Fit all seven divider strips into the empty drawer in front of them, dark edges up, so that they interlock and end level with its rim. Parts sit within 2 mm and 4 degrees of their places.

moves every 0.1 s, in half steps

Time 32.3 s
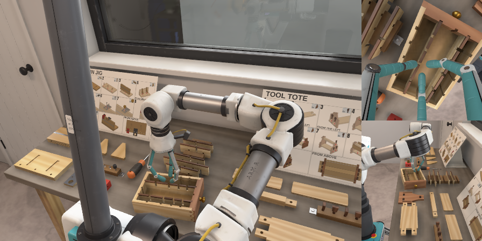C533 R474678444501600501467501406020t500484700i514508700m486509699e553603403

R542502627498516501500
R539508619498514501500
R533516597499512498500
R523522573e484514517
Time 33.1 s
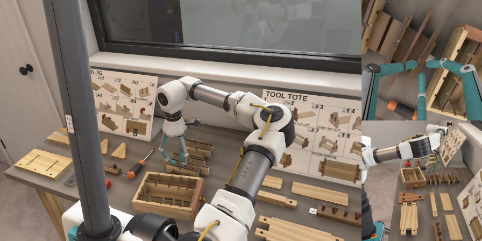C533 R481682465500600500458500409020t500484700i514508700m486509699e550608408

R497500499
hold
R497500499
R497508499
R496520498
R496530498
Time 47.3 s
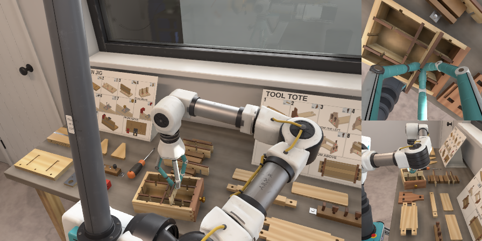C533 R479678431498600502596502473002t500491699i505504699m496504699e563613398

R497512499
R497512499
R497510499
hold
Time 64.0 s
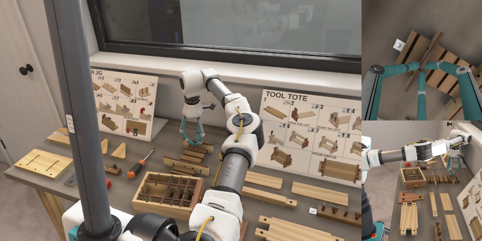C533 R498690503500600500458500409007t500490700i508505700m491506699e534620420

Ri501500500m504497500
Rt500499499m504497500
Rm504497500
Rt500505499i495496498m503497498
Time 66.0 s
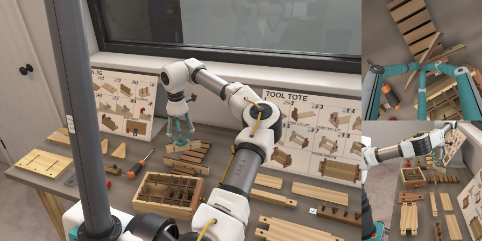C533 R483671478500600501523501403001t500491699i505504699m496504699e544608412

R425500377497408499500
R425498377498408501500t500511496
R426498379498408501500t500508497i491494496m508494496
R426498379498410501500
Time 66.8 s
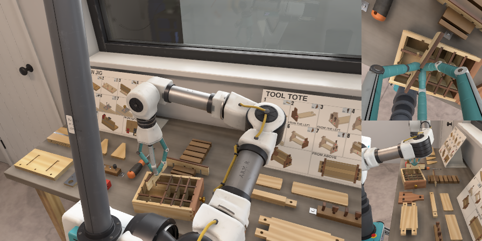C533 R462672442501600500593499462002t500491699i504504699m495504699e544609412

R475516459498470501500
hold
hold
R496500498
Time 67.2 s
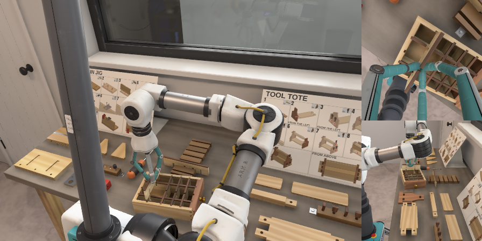C533 R459674437500600500597500475002t500491699i504504699m495504699e544610412

hold
hold
R496500500504500500500
R495502499507498500500
R495506499
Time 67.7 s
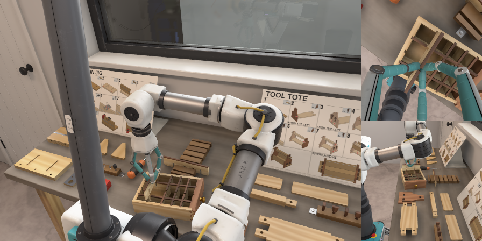C533 R458675437500600501597500475002t500491699i504504699m495504699e544610412

R497508499
R497510499502500499500
R497512499
R497512499
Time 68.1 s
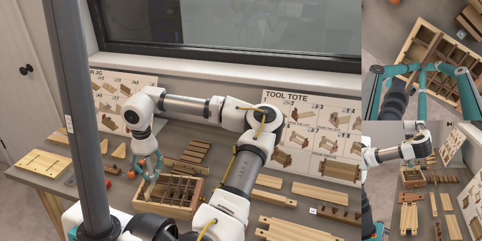C533 R458676437500600503597501476002t500491699i504504699m495504699e544610412

R497512499
R497512499
R497510499
R497510499
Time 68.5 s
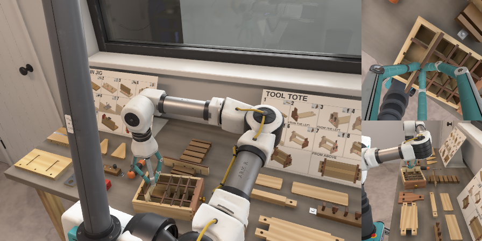C533 R458678437500600503597500476002t500491699i504504699m495504699e544611413

R497510499
hold
hold
hold
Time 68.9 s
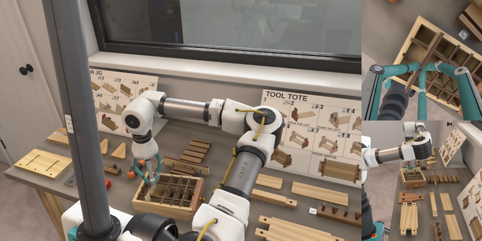C533 R458680437500600503597500476002t500491699i504504699m495504699e544612413

hold
R499504498
R499508498
R499516498
R497520499
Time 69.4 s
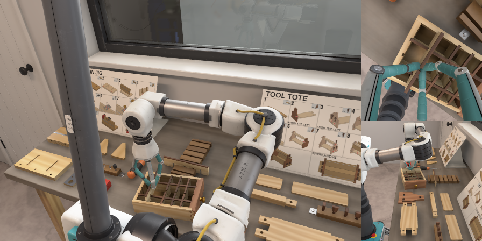C533 R458681437500600503597500476002t500491699i504504699m495504699e544613413

R497522499
R497524499
R497524499
R496524498
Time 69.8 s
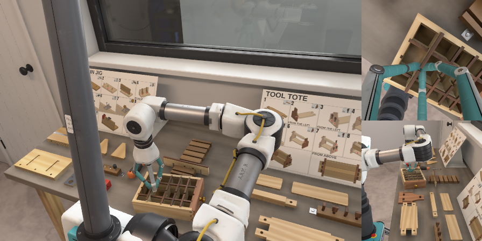C533 R459685437500600503597500476002t500491699i504504699m495504699e544615413

R496522498
R497518499t500506498i493495497m506496497
R497512499t500502499i498498499m502498499
Rt500499500i501500500m499500500
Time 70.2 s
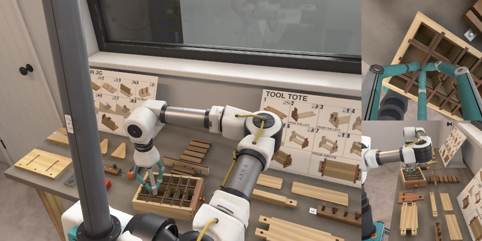C533 R458688437500600503597500476003t500490699i505504699m495504699e544617414

Rt500499500i501501500m499501500
Rt500499500i502501500m498501500
Rt500498500i502501500m498501500
Rt500496500i504502500m496502500
Ri503501500m497501500
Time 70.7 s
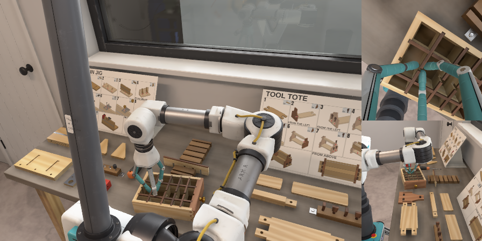C533 R458688437500600503597500476010t500487699i508506699m492506699e544617414

Rt500499500i504501500m496501500
hold
hold
Ri501500500
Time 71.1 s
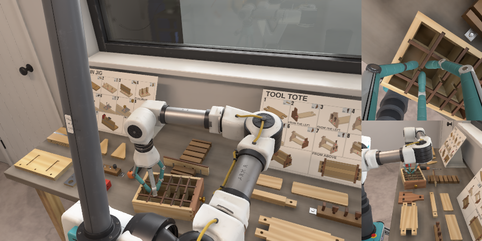C533 R458688437500600503597500476015t500486699i512507699m489507699e544617414

hold
hold
R499478498t500498500i502501500m497501500
R500458504500496500500
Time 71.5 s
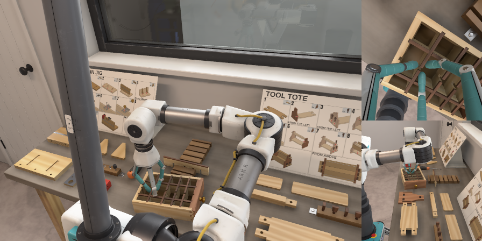C533 R458687437500600503597500476018t500484699i513508699m487508699e544617414

R514440527500472500500
R530438557500444500500
R546454587499412498500
R559474609498392497500
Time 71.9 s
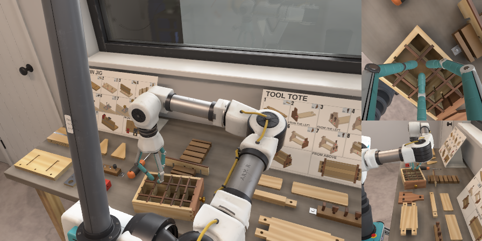C533 R463679445500600502600500505020t500484699i514508700m486508699e546615412

R564488620498380497500
R569496624498374497500
R568500623499374498500
R564506618499380498500
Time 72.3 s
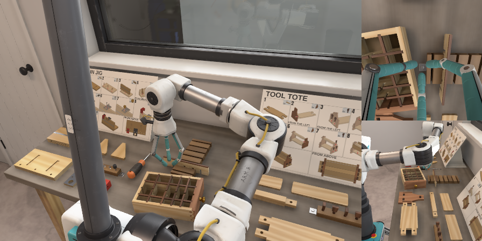C533 R473678462500600500581500559020t500484699i514508700m486508699e546619413

R552514597499400498500
R539522572501424497500
R523520542502452499500
hold
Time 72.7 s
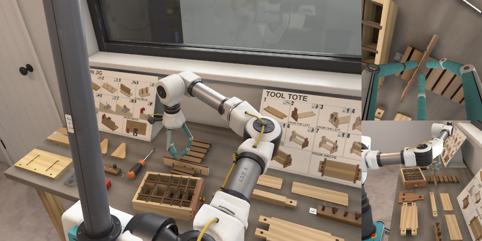C533 R481681476500600499544501590020t500484699i514508700m486508699e544622415

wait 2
R497498499
hold
R497500499
R497508499
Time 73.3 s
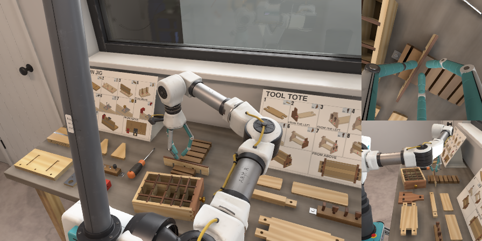C533 R481682477500600500542500591020t500484699i514508700m486508699e544622415

R497518499
R497528499
R497534499t500502500i498498500m502499500
R499532498t500505500i496497500m504498500
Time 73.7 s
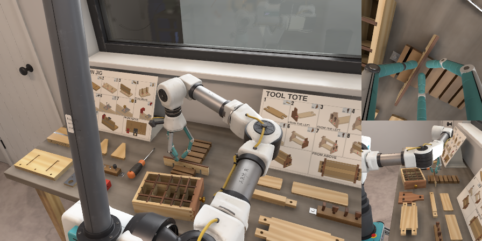C533 R481685477500600500542500591019t500484699i514508699m486508699e545624415

R499526498i496498500
R499518498t500505500i495498500m504498500
Rt500501500i499500500m501500500
Rt500509497i488493495m512493496
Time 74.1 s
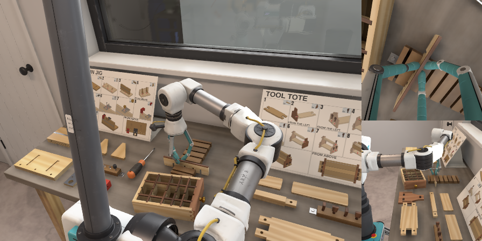C533 R481689477500600500542500591009t500489700i509506700m491506699e545626415

R497502499t500520491i475485487m524485488
Rt500527488i468481482m531481483
Rt500524489i474483485m526484485
Rt500523491i475483486m525484486
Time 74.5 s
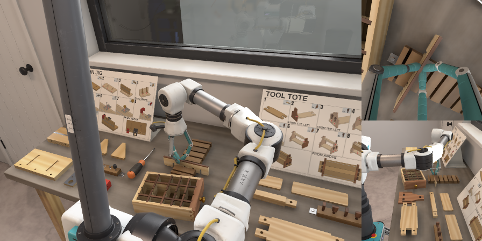C533 R481689477500600500542500591000t500492698i503504697m496504698e545626415

Rt500522491
hold
R497498499i476483487m524484487
R497494499
R497482499
R497464499t500521491
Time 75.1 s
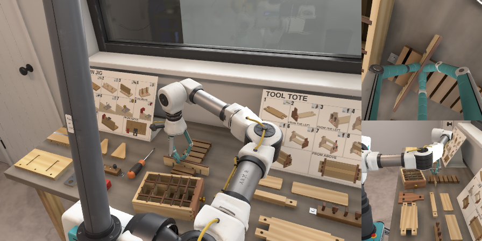C533 R481689477500600500542500591000t500492698i503504697m496504698e545626415

R497434499i476484487
R494410494
R483404468499496498500i477484487e498446492
R469416434499492498500
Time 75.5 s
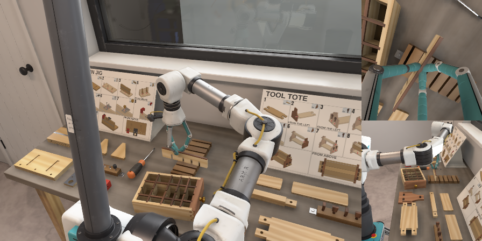C533 R480676475500600500541500591000t500492698i503505697m496504698e544620415

R457442402499488498500
R451466385500486500500
R448486375500484500500
R445494372498484501500
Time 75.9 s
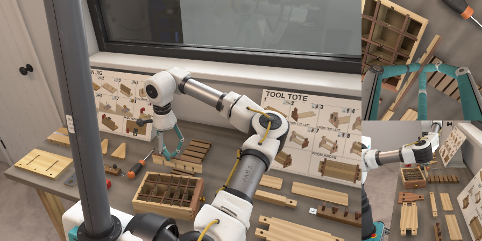C533 R473671458500600501534499594000t500492698i503505697m496504698e547615412

R447500373497484499500
R449506381497486499500
R458514404497488499500
R468520428
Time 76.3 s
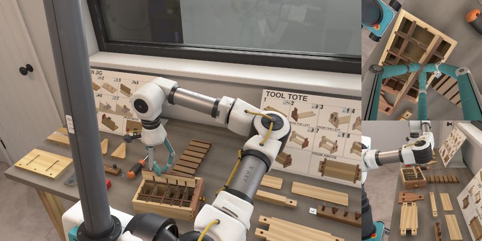C533 R466672440501600500527500596000t500492698i503505697m496504698e548616412

R480516456
R488510477498498501500
hold
hold
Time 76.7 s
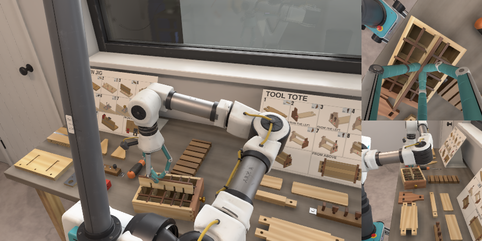C533 R464674436500600500526500597000t500492698i503505697m496504698e548617412

hold
hold
R499500498503498498500
R498502497507496496500
R497504495
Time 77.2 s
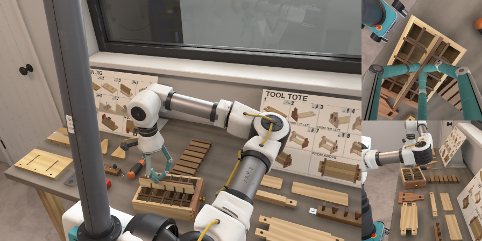C533 R464674436501600501524498597000t500492698i503505697m496504698e548617412

R495506496504498495500
R496508498
R497510499
R497510499
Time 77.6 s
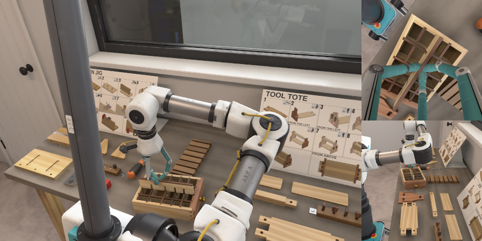C533 R464676436503600503524497597000t500492698i503505697m496504698e547616412

R497512499
R497512499
R497512499e505502497
R497510499
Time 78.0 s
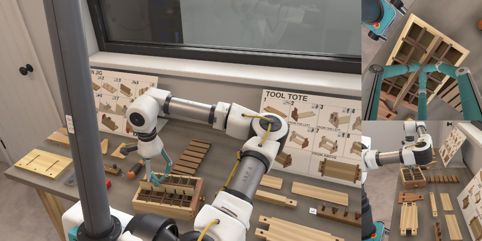C533 R464678436503600502524497597000t500492698i503505697m496504698e547617412

R497510499
hold
R497504499
hold
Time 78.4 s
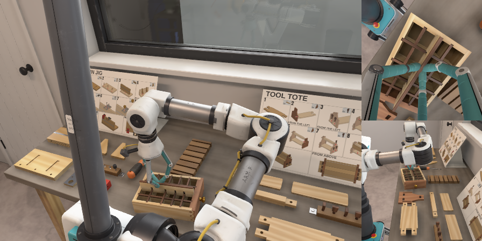C533 R464679436503600502524497597000t500492698i503505697m496504698e547617412

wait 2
R499502498
R499508498
R499514498
R497520499
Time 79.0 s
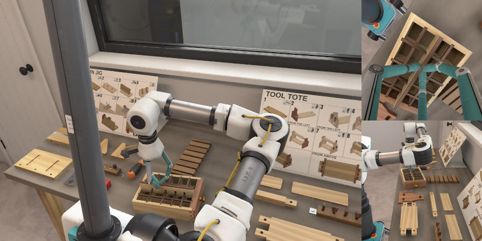C533 R464680436503600502524497597000t500492698i503505697m496504698e548618412

R497522499
R497524499
R497524499
R497524499
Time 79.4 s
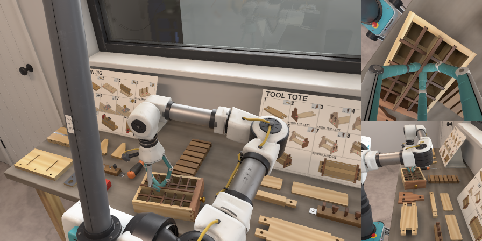C533 R464684436503600503524497597000t500492698i503505697m496504698e548620412

R497522499
R497518499t500516494i482487491m518488491
Rt500505498i494496497m506496497
Rt500499500i501500500m499500500
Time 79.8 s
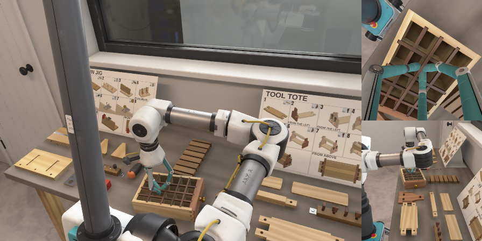C533 R464687436503600502524497597002t500491698i503505698m495505698e548622413

R497502499t500499500i501501500m499501500
Rt500499500i501501500m499501500
Rt500498500i502501500m499501500
Rt500498500m498501500
Rt500498500
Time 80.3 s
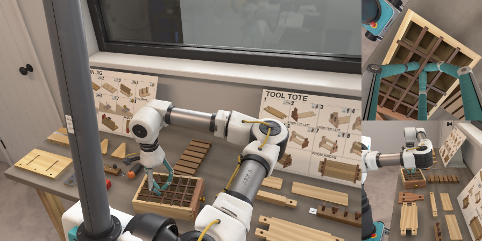C533 R464688436503600503524497597009t500488698i506507698m492507698e548622413

Ri504501500m497501500
Rt500498501i505501501m496501501
Rt500498501i505501501m496501501
Ri504501501m496501501
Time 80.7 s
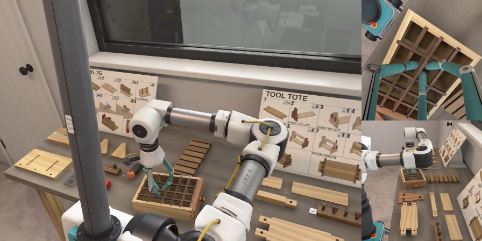C533 R464688436503600503524497597014t500485699i510507698m490507698e548622413

R499498498
Rm495500501
Ri504501501
Rm494500502
Ri504500502
R497496499i505500502m493501502
R497488499
R497474499t500499500i505501501m492501502
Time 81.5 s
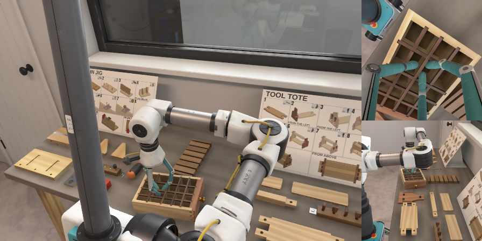C533 R464687436503600503524497597016t500485699i512508700m489508699e548622413

R497450499498500501500i505501501m492501502
R497426499t500498500i505502500m491502501
R497402499499500503500t500492500i507504500m492504500
R497390499498500504500t500487500i509506499m493506499e499444487
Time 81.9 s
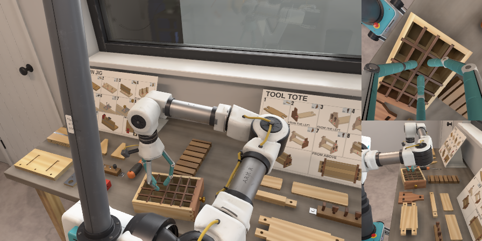C533 R464678436502600502524498597029t500481699i519510700m479510700e548618412

R497386499t500484500i511508499m491508499e499424479
R497392499497500502500t500483500i513508499m488508499e497418476
R497412499t500488500i510506500m490506500
R497432499
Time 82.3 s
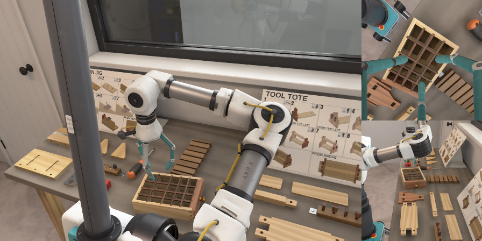C533 R464661436500600501524499597065t500461699i533519699m466519699e547606409

R497460499
hold
hold
hold
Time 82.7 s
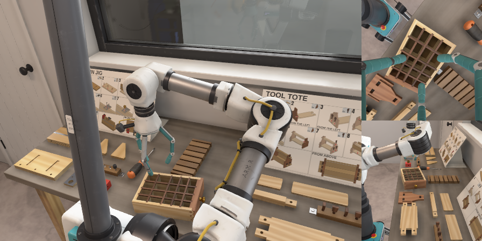C533 R464657436500600500524500597069t500459699i535520699m464520700e546603408

hold
hold
hold
hold
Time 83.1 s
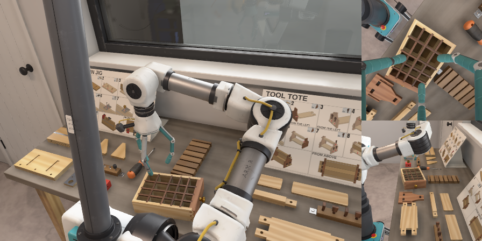C533 R464657436500600500524500597069t500459699i535520699m464520700e546603408

hold
hold
hold
hold
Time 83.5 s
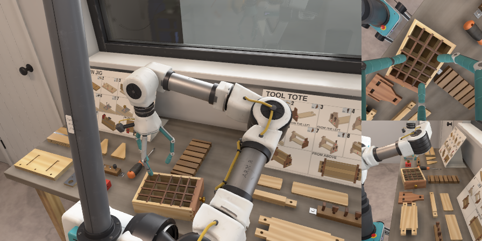C533 R464657436500600500524500597069t500459699i535520699m464520700e546603408

done
